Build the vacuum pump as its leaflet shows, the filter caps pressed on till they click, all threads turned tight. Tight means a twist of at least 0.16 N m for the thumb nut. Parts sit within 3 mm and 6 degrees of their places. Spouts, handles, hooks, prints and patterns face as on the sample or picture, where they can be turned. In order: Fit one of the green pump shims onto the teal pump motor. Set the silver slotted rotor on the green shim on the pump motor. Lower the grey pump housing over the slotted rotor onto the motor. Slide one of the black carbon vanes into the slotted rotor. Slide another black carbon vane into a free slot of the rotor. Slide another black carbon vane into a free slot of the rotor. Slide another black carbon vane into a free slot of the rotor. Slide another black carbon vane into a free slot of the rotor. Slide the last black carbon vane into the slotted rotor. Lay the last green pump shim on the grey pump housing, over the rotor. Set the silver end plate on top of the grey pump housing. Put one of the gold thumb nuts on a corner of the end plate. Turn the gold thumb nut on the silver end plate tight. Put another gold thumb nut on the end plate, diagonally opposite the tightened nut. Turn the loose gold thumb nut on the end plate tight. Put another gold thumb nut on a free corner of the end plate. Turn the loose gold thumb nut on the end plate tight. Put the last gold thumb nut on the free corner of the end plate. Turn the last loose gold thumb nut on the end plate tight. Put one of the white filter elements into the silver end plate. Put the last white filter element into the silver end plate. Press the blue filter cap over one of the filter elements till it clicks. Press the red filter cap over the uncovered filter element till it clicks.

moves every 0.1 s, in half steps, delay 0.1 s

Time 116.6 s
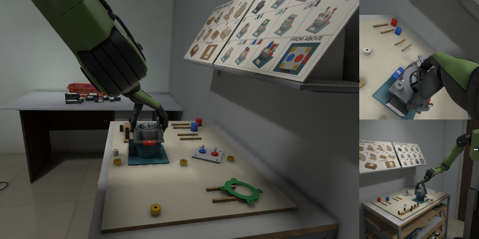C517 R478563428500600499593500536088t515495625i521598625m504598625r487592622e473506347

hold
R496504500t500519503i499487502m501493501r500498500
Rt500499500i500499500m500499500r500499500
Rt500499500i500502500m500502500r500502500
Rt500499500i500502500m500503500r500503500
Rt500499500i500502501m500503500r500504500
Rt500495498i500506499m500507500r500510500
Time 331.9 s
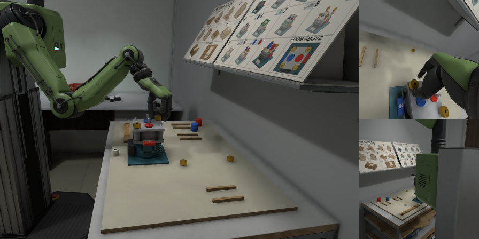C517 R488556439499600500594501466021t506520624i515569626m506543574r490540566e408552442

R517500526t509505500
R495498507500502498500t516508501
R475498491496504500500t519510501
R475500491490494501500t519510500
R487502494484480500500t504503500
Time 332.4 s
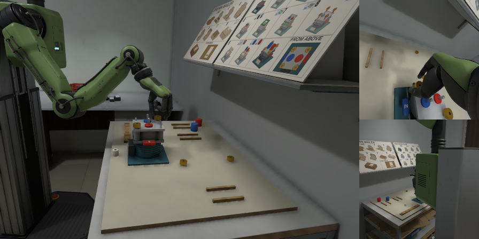C517 R486556440499600496596499472014t521528624i515569626m506543574r490540566e406553443

R494502497482474500500t497498500
R498504502482472502500t494497501
R497504506482472502500t496498500
R498502504482474500500t498499500
R498502502482474500500
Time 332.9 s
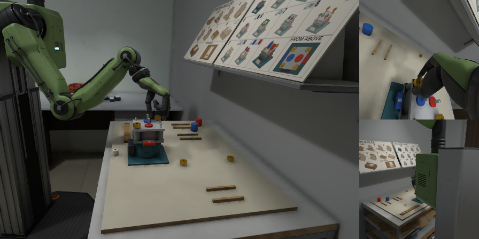C517 R485556440502598480600497495016t516526624i515569626m506543574r490540566e404555444

R500502502482472500500t498498500
R502502504480472500500
R502502504482474500500
R500502504490486501500
hold
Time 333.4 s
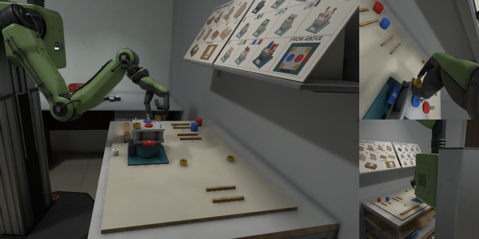C517 R485556440507594466598499518017t514524624i515569626m506543574r490540566e403556445

R500500500500500500500
Rt501499500
R500500500498498500500
R500500500494492499500t501500500
R500500502490486499500
R500500502492490499500
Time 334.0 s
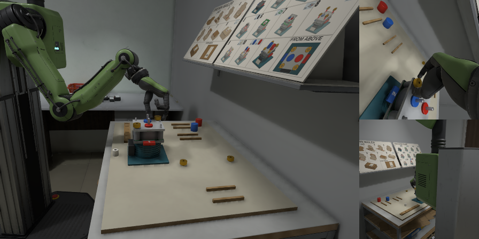C517 R485556440509592462597500524018t515524624i515569626m506543574r490540566e402556446

hold
hold
R500498500t500504500i500495500
Rt500505500i500494500
R500496502i501493500
R500498502t500504500i501493500
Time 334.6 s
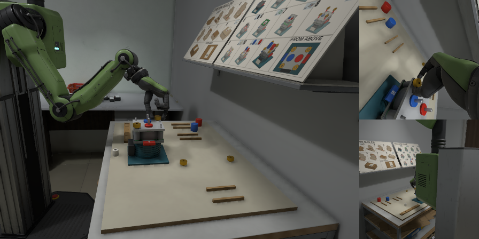C517 R485556440510592461597500525012t515527624i515565626m506543574r490540566e402556446

Rt500501500i500497499
R500500500502502502500t500508498i501490497m500500499r500500499
R500500498506508503500t501516495i503483494m500500497r500500497
R500498498512516501500t502521493i504478491
R500498498518524502500m500500497r500500497
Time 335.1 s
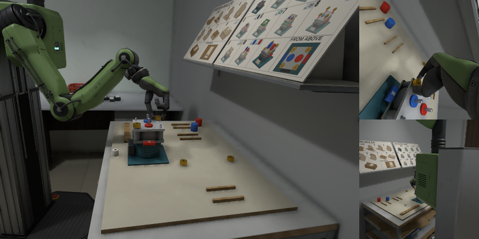C517 R486556440507593464598500521009t515529624i515562626m506544572r490540564e403556445

R500498498520528502500t502521493i504478491m500500497r500500497
R500498496520528502500i504478492m500500497
R500498496520530502500t504521493m500500497r500500497
R500498498520530500500
R498498498518530498500t506521493m500500497r500501497
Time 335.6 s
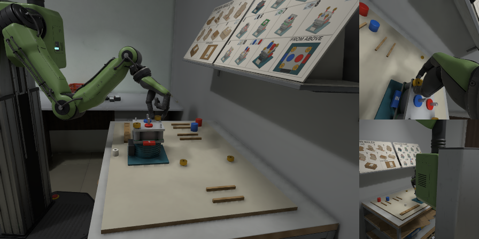C517 R486556439498599483600500491008t512530624i519561626m506544567r490541559e406553444

R498498498519530496500
R498498498519530496500t508521493m500500497
R496498496519530496500t510521493r500501499
R496498496519530494500
R496498496519530492500t513521493m500501498r500501499
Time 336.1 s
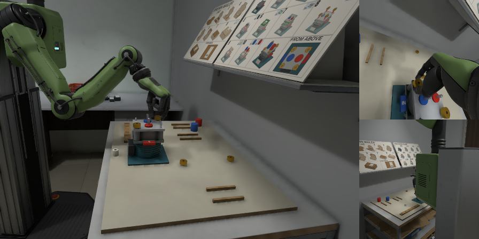C517 R486556439500600500594500466007t510530624i519561626m506544564r490542557e405553442

R496498496519530492500
R494498495519530492500t516521493m500501499
R494500495517530490500
R494500495518530486500
R494500495518528486500
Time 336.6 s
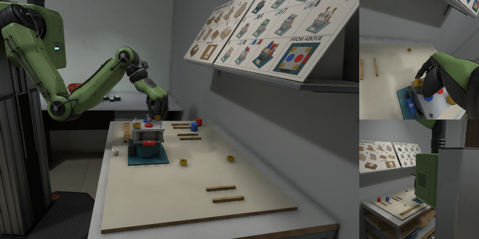C517 R486556439511598516581500442006t507532623i520561626m506545562r490543556e402555440

R494500495515524488500
R494500495513520489500
R496500496509514493500
Rt519519494i499477490
R497498494
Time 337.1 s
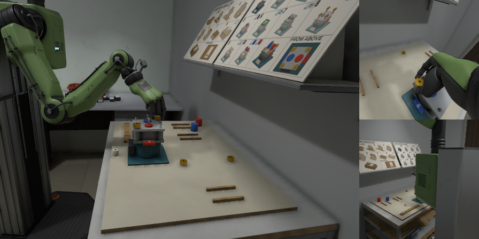C517 R485556440524594524571500429005t506533622i520561626m506545562r490543556e398557439

Ri500478491
R493500493t514515496i502484494
R495500493t505505499i501495498
R496498496500500500500t500499500i501501500
Rt500498500i500502500
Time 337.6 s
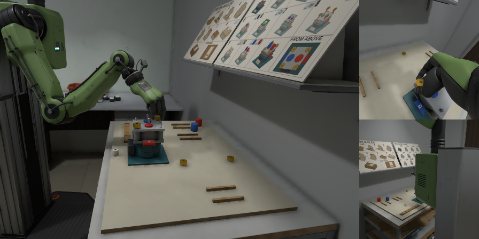C517 R486556440524594524571500429007t506531623i517562626m506545562r490543556e399557440

R498498498498500502500t501497500i499503500
R497498494491490509500t501496500i499504500
R497498490484482514500t505495501i499508500m500499505r500498504
R497498492480476516500t506496501i498508499m500498507r500497506
R500498496480472516500t506498501m500499508r500498506
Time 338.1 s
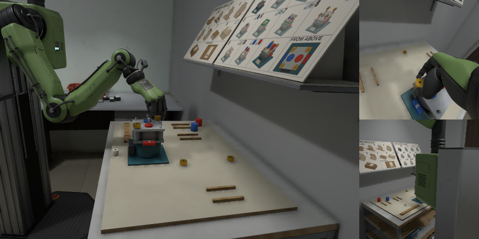C517 R485556439516597519577500436016t509526623i516569626m506544565r490541558e401555440

R504498502480470514500t504499501i499500500m500500506r500500506
R504498504481470512500m500500504
R502500504481470510500i500498500
R502500504481470508500t501500500m500500502r500500501
R502500504481470506500i500499500
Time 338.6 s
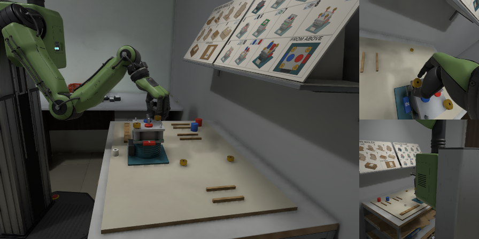C517 R485556439501600503592500460017t514524624i515570625m506543573r490540565e405553441

R502500504481470506500
R501500506481470504500
R501498506481468504500
R500500504480468502500
R500500504480470502500
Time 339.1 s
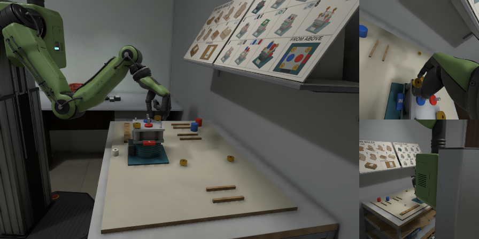C517 R486556439499598482600500492017t515524624i515570625m506543574r490540566e406553444

R498500504484474500500
R500500504486480500500
R500502502492488499500
hold
hold
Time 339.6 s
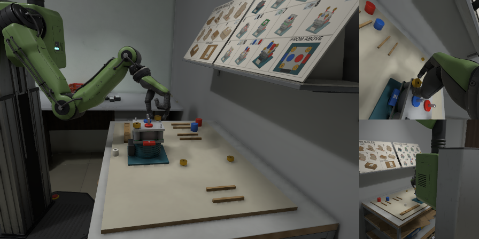C517 R486556439502596472600500508017t515524624i515570625m506543574r490540566e405554445

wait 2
R498498500t500504500i500496500
Ri500495500
R498500500t500504500i500495500
Rt500504500i500495500
Rt500504500i500499500
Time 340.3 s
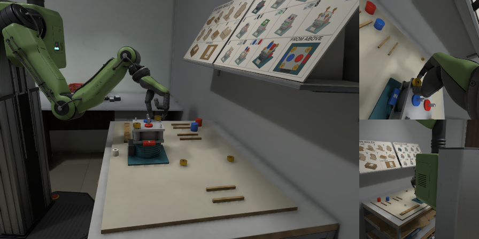C517 R485556439502596472600500508010t515529624i515565626m506543574r490540566e405555444

R500500500502502500500t500501500
R502500500506508501500t501508498i501489497m500500499r500500499
R504500500512516501500t502518494i503479493m500500497r500500497
R502500500516522500500t503526490i505473489
R500500498518528500500m500500497r500500497
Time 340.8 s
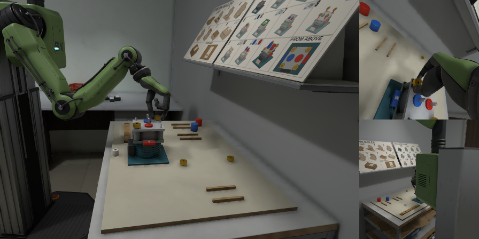C517 R485556439499598482600500494007t513531624i515562625m507543572r490540563e406554444

R500500498518530498500t505526490m500500497r500500497
R500500498518530498500t506526490m500500497
R500500496519530496500m500500497r500500497
R498500496517528496500
R498500496515524496500t510526490m500500497r500501497
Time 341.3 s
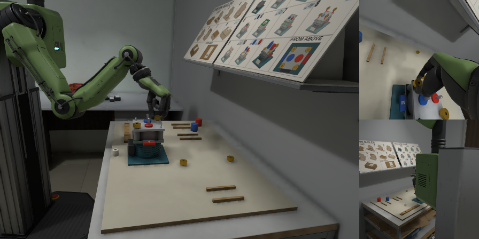C517 R486556439499600498595500470007t509531624i516562625m507544567r490540559e406553442

R498500496513522495500t512526490m500500497
hold
Rt514526490m500501498r500501499
R500500500496494502500
R500500502492486503500
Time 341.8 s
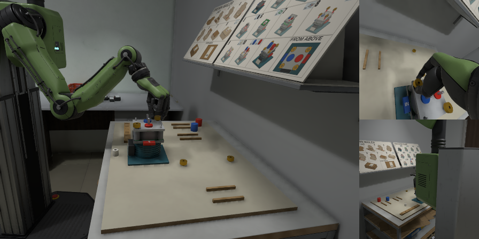C517 R486556439501600502593500463007t508531623i517562625m507544564r490542556e405553442

R500500502489484505500t515527490i503476490m500501499r500501499
R500500500489484505500
R500500500494490503500
hold
Rt514527489
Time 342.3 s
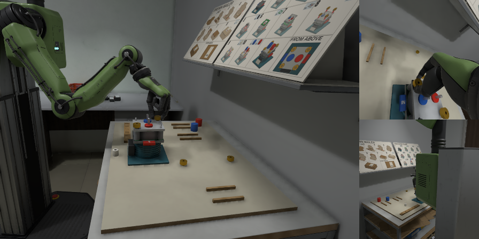C517 R486556439498600495596500473008t511531624i517562625m507545563r490543555e406553443

hold
Rt511521493i502482494
Rt503507498i500494498
Rt500499500i500501500
R500500500t500498500i500502500
Rt501497500i500503500
Rt501496500i500504500
Rt503494500i499506500m500499505r500498504
Rt503496500i499504500m500498507r500499505
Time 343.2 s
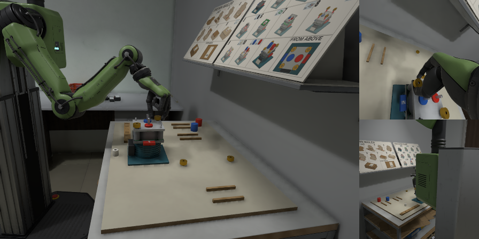C517 R486556439498600495596501473016t511526624i516567625m507545563r490543556e406553443

Rt503498500m500498507r500500506
Rm500500506r500499506
hold
Rr500499503
Rm499500502
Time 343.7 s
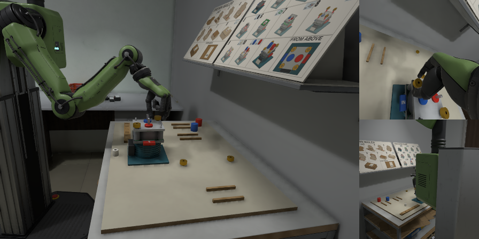C517 R486556439498600495596501473019t514523624i515570625m507544573r490541565e406553443

hold
Rt501500500m500500501
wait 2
R500480500500502500500
R500464498502506500500
R503472492508516501500
R506488487512524503500
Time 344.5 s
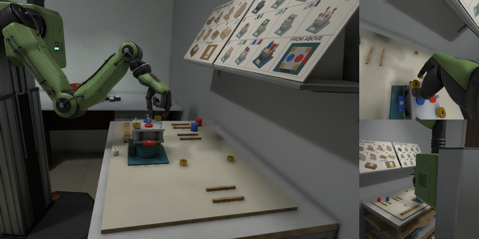C517 R486551439498600497595501470019t515523624i516570625m506544574r490541565e409550442

R511490477513530506500
R512488469513532506500
R510486463510532503500
R509484457508532503500
R506486450508534503500
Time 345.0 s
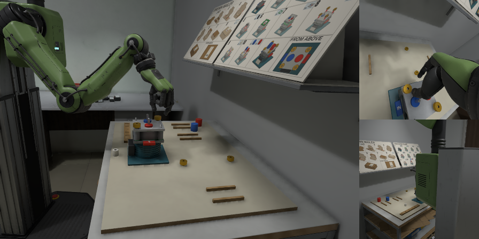C517 R488548432495599510583509444019t515523624i516570625m506544574r490541565e414544437

R502488446506534503500
R497492439504534502500
R487498434502534500500
R478506429498532498500
R468514426494532497500
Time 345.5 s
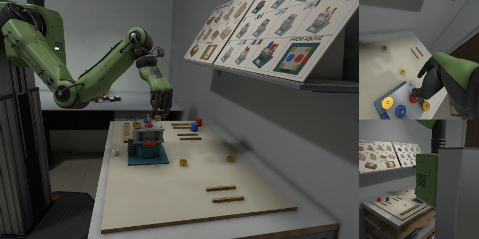C517 R487546416498599515560513421019t515523624i516570625m506544574r490541565e414540427

R462514425493532495500
R460510427491530493500
R470502442493526493500
R484494462496518496500
R494492481498510500500
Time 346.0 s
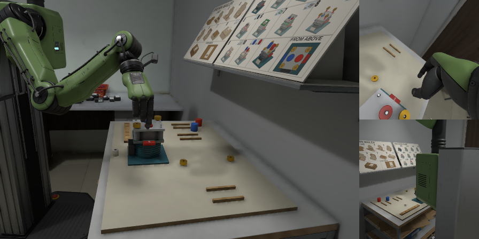C517 R479548398507599509537506407019t515523624i516570625m506544574r490541565e405540416

hold
R500500500500500500500
hold
B500500501
B500500508
B500500523
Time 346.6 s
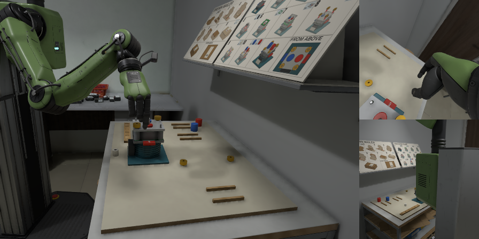C517 R479547396507599508535505406019t515523624i516570625m506544574r490541565e406540416

B500500539
R502500504 B500500552
B500500562
R500498502 B500500568
B500500569
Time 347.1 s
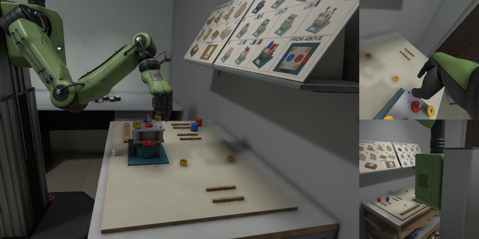C517 R496547424505599510551506414019t515523624i516570625m506544574r490541565e422540432

B500500565
B500500559
B500500548
B500500535
B500500520
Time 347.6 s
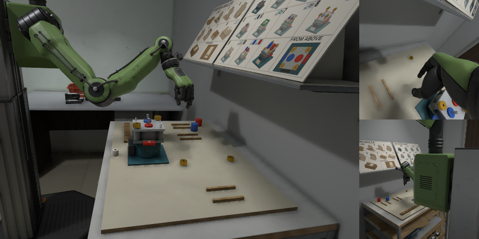C517 R509547460503599510569506428019t515523624i516570625m506544574r490541565e434540450

R500500498
hold
R500500498
hold
hold
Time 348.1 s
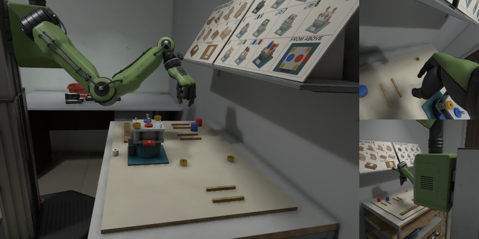C517 R510547464503599510570505429019t515523624i516570625m506544574r490541565e435540451

hold
R500496500
R500486500e500486500
R500474500e500474500
R500472500e498472500
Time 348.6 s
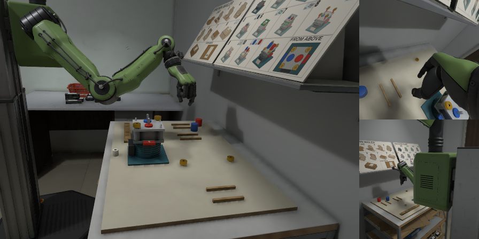C517 R510544464503599510570505429019t515523624i516570625m506544574r490541565e435537451

R498484500e498484500
hold
hold
hold
hold
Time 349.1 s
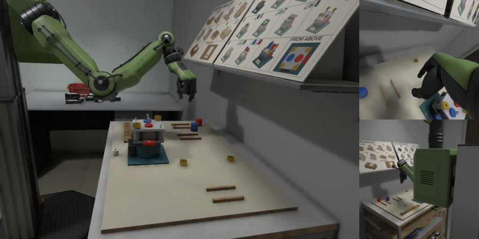C517 R510542464503599510570505429019t515523624i516570625m506544574r490541565e435535451

R504512482500506502500
R508528461498514504500
R513542441495518506500
R514550429495522506500
R511554425495524506500
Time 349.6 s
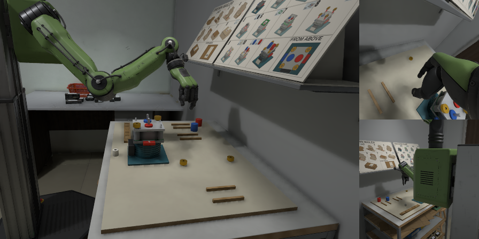C517 R513552450500600507558506419019t515523624i516570625m506544574r490541565e434534446

R507554424496524504500
R502556426494522501500
R498558425494520501500
R494558427494520501500
R490558428494518499500
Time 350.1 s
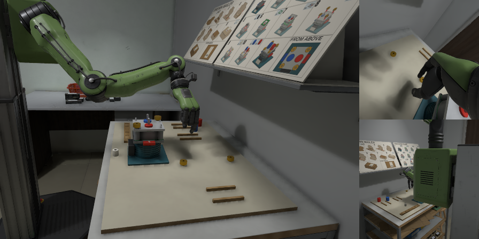C517 R513567431498600504542504409019t515523624i516570625m506544574r490541565e431534439

R488556428494518497500
R488554430494518497500
R490542443496514500500
R493530459498510500500
R494514479
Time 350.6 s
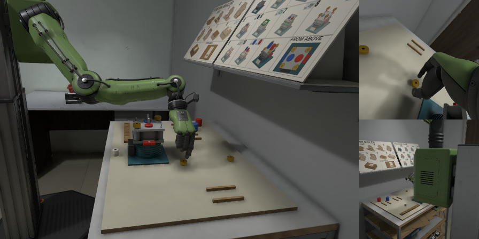C517 R510580414500600500529500404019t515523624i516570625m506544574r490541565e428534434

R497504494
hold
hold
hold
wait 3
R498516500500498500500
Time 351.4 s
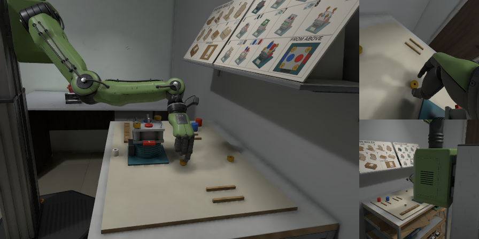C517 R510580414500600499528500404019t515523624i516570625m506544574r490541565e428534434

R498532500500496500500
R500526502
hold
R502500502500500498500
hold
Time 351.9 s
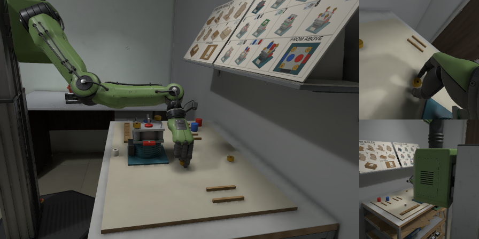C517 R510585414500600500530500405019t515523624i516570625m506544574r490541565e427535434

R500500500500500500500
Rt500503500i499497500
Rt500504500i499496500
Ri500496500
Rt500503500i500495500
Rt500503500i500495500
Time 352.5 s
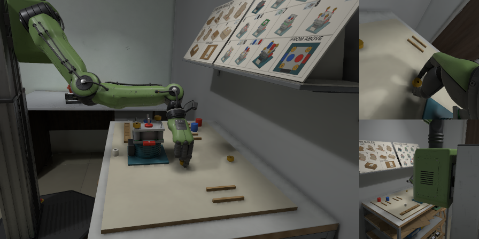C517 R510585414500600500530500405014t515526624i515567625m506544574r490541565e427535434

Rt500503500i500495500
Rt500499500i500499500
Rt500505499i501494498m500500499
Rt501511497i502489496m500500497r500500497
Rt501514496i502487496
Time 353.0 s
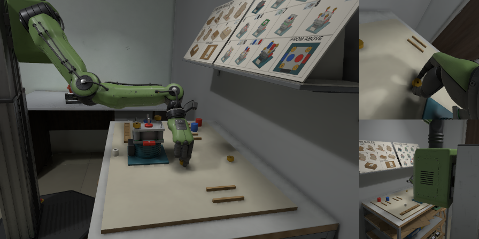C517 R510585414500600500530500405011t515527624i515562625m507544574r490541565e427535434

Rm500500497r500500497
Rt502514496m500500497r500500497
Rt502513497m500500497
Rm500500497r500500497
hold
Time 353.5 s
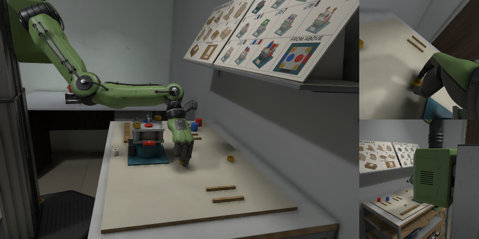C517 R510585414500600500530500405009t515529624i515562625m507544569r490541560e427535434

R500498502i502487496m500500497r500501497
R500492502e500494500
R500482500m500500497r500501498e500482500
R500470500e500470500
R498458500m500501498r500501499e500462498
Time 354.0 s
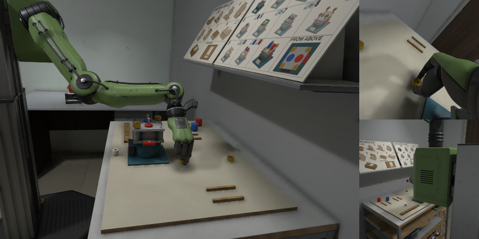C517 R510582414500600500530500405009t515529624i515562625m507544565r490542557e427531434

R498450500e500456498
R498446500e500454498
R500448500e500454498
R500456500e500456500
R500456500e500456500
